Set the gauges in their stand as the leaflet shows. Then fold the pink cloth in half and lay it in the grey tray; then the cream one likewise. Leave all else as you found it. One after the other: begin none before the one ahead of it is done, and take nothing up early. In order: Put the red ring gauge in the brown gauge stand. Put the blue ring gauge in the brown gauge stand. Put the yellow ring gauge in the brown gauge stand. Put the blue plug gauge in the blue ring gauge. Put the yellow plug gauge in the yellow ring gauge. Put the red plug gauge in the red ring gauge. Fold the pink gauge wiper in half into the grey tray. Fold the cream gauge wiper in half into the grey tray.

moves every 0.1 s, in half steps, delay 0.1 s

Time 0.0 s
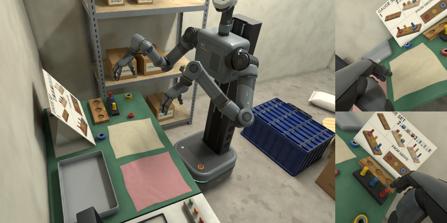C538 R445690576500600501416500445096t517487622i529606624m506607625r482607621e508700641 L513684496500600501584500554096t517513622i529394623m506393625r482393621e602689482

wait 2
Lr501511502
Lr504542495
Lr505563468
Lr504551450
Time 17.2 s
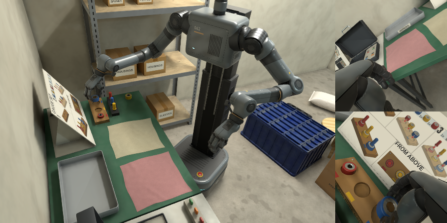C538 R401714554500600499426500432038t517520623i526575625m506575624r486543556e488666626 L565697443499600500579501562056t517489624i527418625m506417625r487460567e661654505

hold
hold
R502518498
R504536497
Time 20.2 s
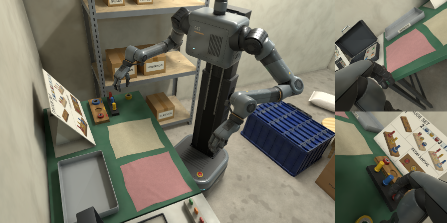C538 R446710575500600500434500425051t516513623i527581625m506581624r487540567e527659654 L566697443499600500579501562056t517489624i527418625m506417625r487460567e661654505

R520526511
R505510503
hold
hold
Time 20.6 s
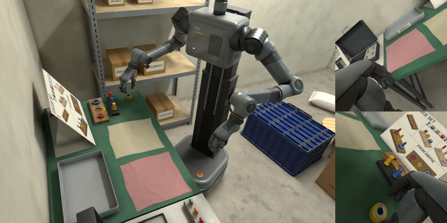C538 R449713576500600500435500424051t516513623i527581625m506581624r487540567e530658654 L565697443499600500579501562056t517489624i527418625m506417625r487460567e661654505

R500524498
R497546496t500503500i500497500m500497500
R497552496t500509500i499492500m500492500
R498544498t500512500i499488500m500488500
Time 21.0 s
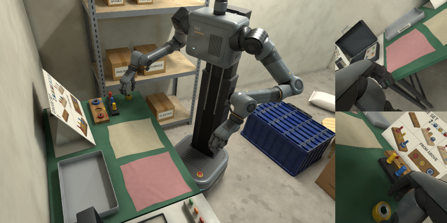C538 R449720576500600500435500424048t516515623i526579625m506579625r487540567e529660652 L565697443499600500579501562056t517489624i527418625m506417625r487460567e661654505

R500524500t501506500i500497500m500498500r500500499
Rt501497500i500499500m500499500r500499500
R502502500t501504499i500496499m500497499
Rt501515497i499490498m500490498r500500498
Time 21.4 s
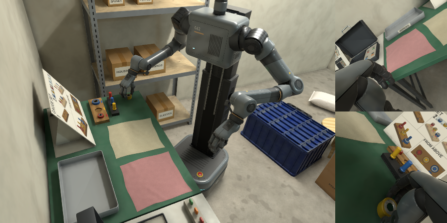C538 R449724576500600500435500424036t517520623i526573625m506572624r487540567e530661651 L565697443499600500579501562056t517489624i527418625m506417625r487460567e661654505

R500500500t501519496i499489498m500490497r500500497
Rr500500497
Rt502519496i499490498m500491497r500500497
Rt502520495r500500497
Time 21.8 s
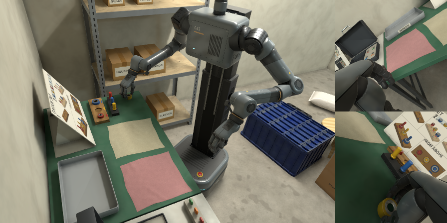C538 R449724575500600500435500424032t516522623i526571625m506570624r487540563e530661651 L565697443499600500579501562056t517489624i527418625m506417625r487460567e661655505

R500496500i499489497m500490497r500500497
R498472498
R495446497t503520495r500500497
R490436491t503523494i499488497
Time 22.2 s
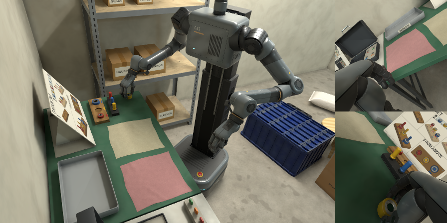C538 R448720575500600501435500424032t516522623i526571624m506570624r487540560e529660652 L565697443499600500579501562056t517489624i527418625m506417625r487460567e661654505

R485434482t503524493i499487497m500489496r500501498
R471438470
R458448458500502498500r500501499
R444462443498504498500
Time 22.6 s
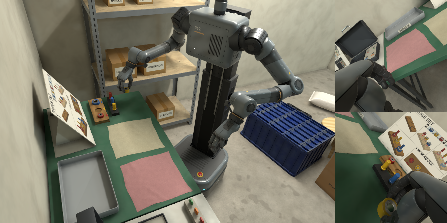C538 R444707571500600500435500424031t517522623i526571625m506570624r487541558e520661651 L565697443499600500579501562056t517489624i527418625m506417625r487460567e661654505

R434478432498506500500t502522494i499487497r500501499
R431490428
R431496427500504500500t502521495i499488497m500490497r500502499
R431500427500506500500
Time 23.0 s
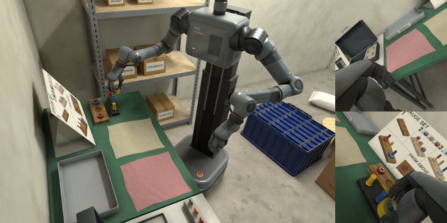C538 R429703556500600500432500427031t517522623i526571625m506570624r487542557e502667638 L565697443499600500579501562056t517489624i527418625m506417625r487460567e661654505

R431502428t502520495m500491497
R434516434500504502500t502519495i499489498
R441532439500504502500
R457542452498504500500
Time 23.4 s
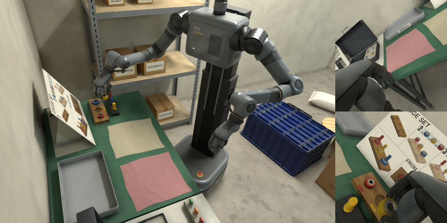C538 R414706541501600501429501429032t517522623i526571625m506570624r486543556e488668622 L565697443499600500579501562056t517489624i527418625m506417625r487460567e661655505

R473542470
R488526488
R500508498
R502500502
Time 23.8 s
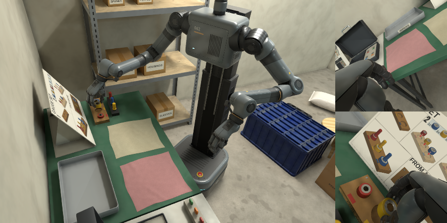C538 R409713535501600500428501430032t517522623i526571625m506570624r486543556e487669617 L565697442499600500579500562056t517489624i527418625m506417625r487460567e661654505

hold
R500502500t502518496
R500518502
R500536502498500502500
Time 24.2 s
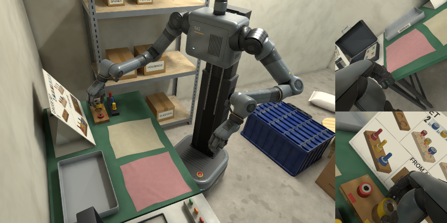C538 R409714535500600500429500430032t517522623i526571625m506570624r486543556e487669617 L565697443499600500579501562056t517489624i527418625m506417625r487460567e661654505

R500538502i499490498m500492498
R500530502
R500516500
hold
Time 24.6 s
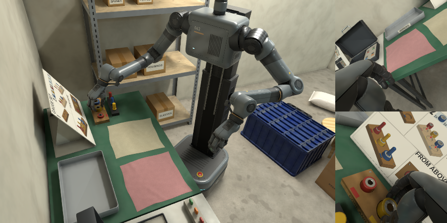C538 R409721536500600499429499430032t517522623i526571625m506570625r486543556e488670616 L565697443499600500579501562056t517489624i527418625m506417625r487460567e661654505

R502502500
Rt502517496m500492497
Rt502513497i499493498m500494498
Rt501504499i500498499m500498499
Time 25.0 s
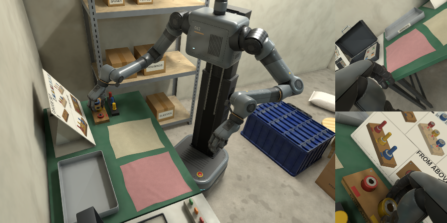C538 R409721536500600499429499430032t516522623i526571625m506570625r486543556e488670616 L565697443499600500579501562056t517489624i527418625m506417625r487460567e661654505

R500500500t500499500i500501500m500501500
Rt500499500i500501500m500501500
R500498500t500498500i500501500m500502500
R500496502t500497500i500502500m500502500
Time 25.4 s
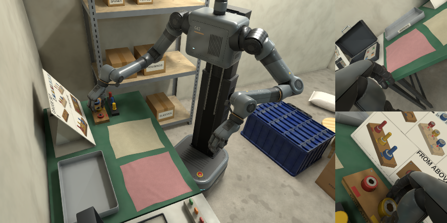C538 R409721535500600499429499430035t516520623i526573625m506572625r486543556e488670616 L565697443499600500579501562056t517489624i527418625m506417625r487460567e661655505

R500492502t500494500i501506500m500506500r500499502
R502468502t500493500i501508500m500508500r500499505
R507444505t500504501i500496500m500496500r500497510
R516434513500502500500i499495500m500494500
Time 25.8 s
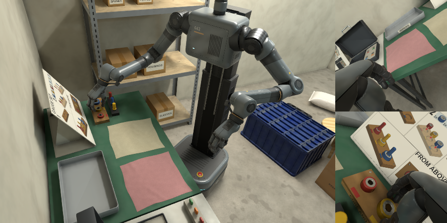C538 R409717536499600499429499430048t516514623i526579625m506579625r487542560e488669618 L565697443499600500579501562056t517489624i527418625m506417625r487460567e661654505

R533436525498504500500
R556448541498510502500t500506500i499494500m500495500
R572462553497514505500t501507499i500495499m500496499
R570474551497514505500t500502500i500497500
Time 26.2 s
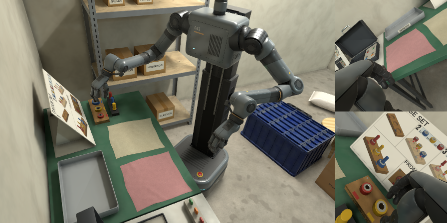C538 R418704542498600498425497434031t516523624i526571625m506570625r487540566e497670628 L565697443499600500579500562056t517489624i527418625m506417625r487460567e661655505

R554484542498510502500t500501500i500499500m500499500
R530494521
R509500505500502500500
hold
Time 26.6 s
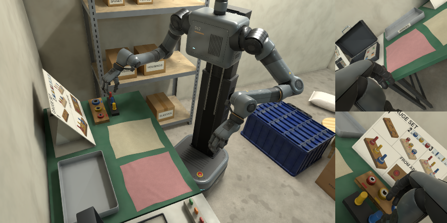C538 R428701549495600496421494439027t517525624i526569625m506568625r487540566e505671633 L566697443499600500579501562056t517489624i527418625m506417625r487460567e661654505

hold
R500524502
R498546502
R498552502
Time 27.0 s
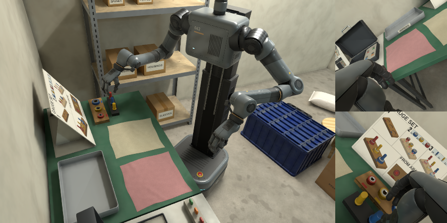C538 R428706549496600496421494439027t517525624i526569625m506568625r487540566e507671633 L565697443499600500579501562056t517489624i527418625m506417625r487460567e661654505

R498548500t500503500i500497500m500497500
R500544500t500506500i499495500m500495500
R500536500i499495500m500495500
R500520500t500506500i499494500m500494500
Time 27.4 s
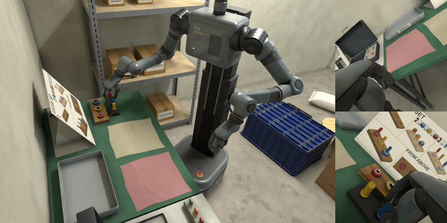C538 R428714550496600496421494439019t517529624i525565625m506565625r487540566e509672632 L565697443499600500579501562056t517489624i527418625m506417625r487460567e661654505

R500506500t500505500i499494500m500495500
Rt500505500i499494500m500494500
Rt500500499i500499500m500494500
Rt500503499i500497499m500499499
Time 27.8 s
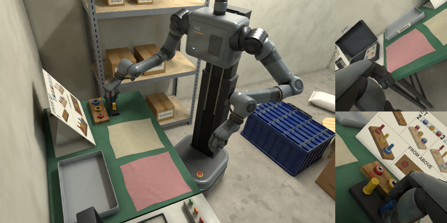C538 R428716550495600496421494439011t516532625i525561626m506559625r487540566e509672632 L565697443499600500579501562056t517489624i527418625m506417625r487460567e661654505

Rt501511497i500494498m500497498r500500499
Rt502517495i499492497m500496497r500500497
Ri499491497m500495497
R500494500r500500497
